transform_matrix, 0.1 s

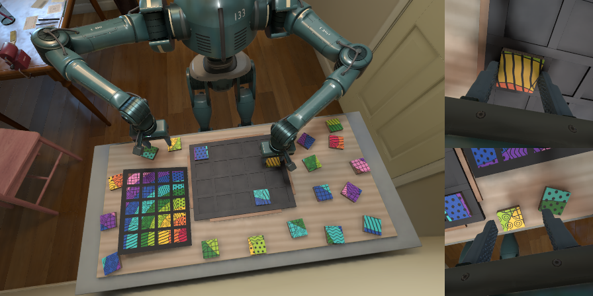R 418 -272 136, -1 -1 -100, 0 -100 1, 63. L 499 140 43, 1 1 -100, -1 -100 -1, 56. Base. Camera 776 -58 820, -41 1 -91, 12 99 -4
right matrix: 1.000 0.000 -0.005 0.418 0.000 -1.000 -0.007 -0.272 -0.005 0.007 -1.000 0.136; gripper: 0.063
left matrix: 1.000 -0.006 0.009 0.499 -0.006 -1.000 0.009 0.140 0.009 -0.009 -1.000 0.043; gripper: 0.056
base: 0.000 0.000 0.000

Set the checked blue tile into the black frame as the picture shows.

left matrix: 1.000 -0.006 0.010 0.499 -0.006 -1.000 0.010 0.140 0.010 -0.010 -1.000 0.059
